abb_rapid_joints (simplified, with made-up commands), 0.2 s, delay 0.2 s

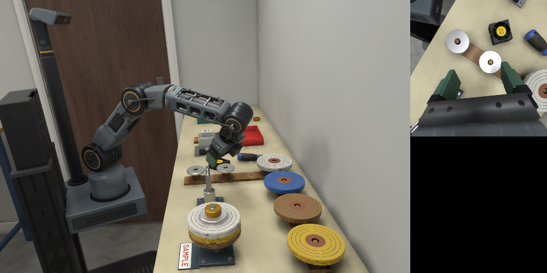R joints 47 38 66 20 105 21, 422 -301 116, -8 57 -82, 94 32 14, 82. Torso joints 376. Base. Camera 55 -1161 535, 32 88 -35, 93 -37 -8
MoveAbsJ [47.3,37.6,66.3,20.0,104.9,21.4], v10, fine, tool0;
g_MoveTo 82.0;
Set_torso [376.4];
Set_base [0.0,0.0,0.0];

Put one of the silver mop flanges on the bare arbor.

MoveAbsJ [48.7,42.5,63.8,27.4,104.9,36.3], v150, fine, tool0;
Set_base [0.2,0.0,0.0];
